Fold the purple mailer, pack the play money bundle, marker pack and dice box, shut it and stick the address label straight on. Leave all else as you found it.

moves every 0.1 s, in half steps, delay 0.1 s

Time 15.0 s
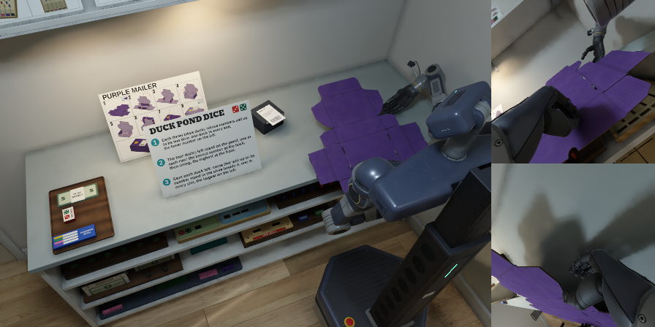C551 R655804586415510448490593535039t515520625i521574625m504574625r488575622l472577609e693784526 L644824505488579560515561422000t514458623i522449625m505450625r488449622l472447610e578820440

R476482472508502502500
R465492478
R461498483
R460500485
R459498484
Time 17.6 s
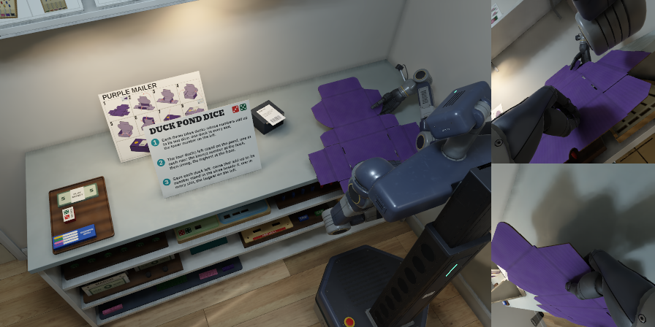C551 R636801577414512450489591539001t515538625i521554627m504554626r488554622l473556610e682797518 L643824505488579560515561422000t515459623i522449625m505450625r488449622l472447610e578820440

Rt503527487i499486493m500494496r501496498
Rt505535481i499483491m501492496r501494497 Lt500497500
Rt504533483i499482491
Ri499481491m501491496r501495497
Rr501495497
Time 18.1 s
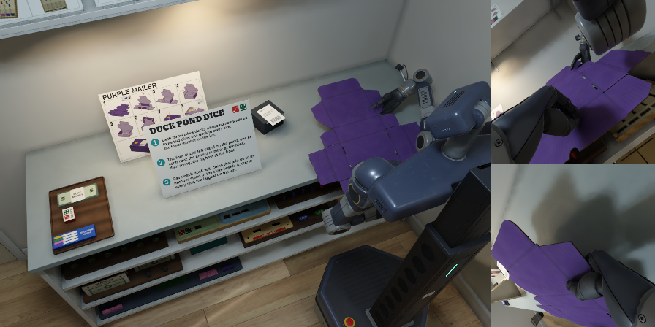C551 R636801577414512450489591540000t516541624i519553626m505552625r487551622l472550610e682797518 L643824505488579560515561422000t515459624i522449625m505450625r488449622l472447610e578820440

L498496501
Rr501496498 L496474505503502501500
L494452510
L490454528507500501500
L488466548510498501500
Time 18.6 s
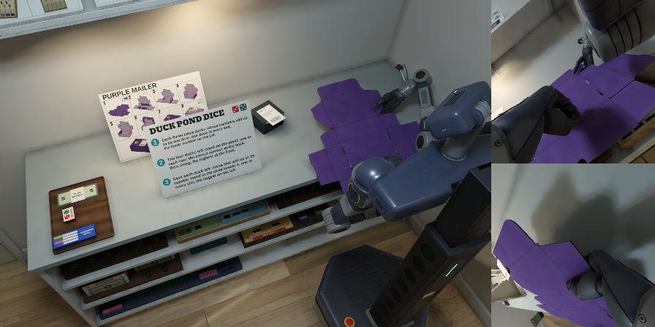C551 R636801577414512450489591540000t516541624i520553626m505552625r488551621l472550610e682797518 L642818507488578561514562423000t515458624i522449625m505450625r488449622l472447610e578819441

L485472561510496501500
L485474561510498501500
L486482553510498501500e488488532
L487492546510498501500
L489508534t501497499i499503499
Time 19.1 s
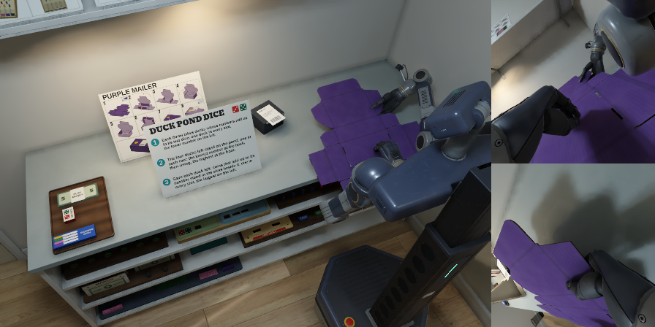C551 R636801577414512450489591540000t516541624i520553626m505552625r488551621l472550610e682797518 L639812522486573567515569429000t515458624i522449625m505450625r488449622l472447610e577817450

L492520518
L495522507
L496520502i500503499
L498520501t501493497i500506498m500502499
R501498497501500502500 L498522501t503482492i499513495m500506497
